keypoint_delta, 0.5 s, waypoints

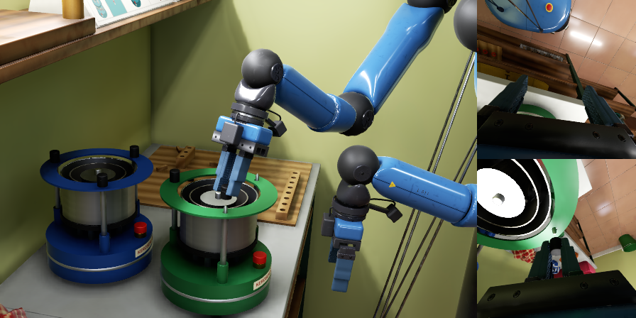R 1 444 1004, -24 92 -31, 79 0 -61, 19. L 226 619 1021, -6 100 0, -8 0 -100, 94. Base. Camera 719, 2 36 93, 100 -5 0

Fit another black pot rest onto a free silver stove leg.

R500509501515500488484500512 L500500500
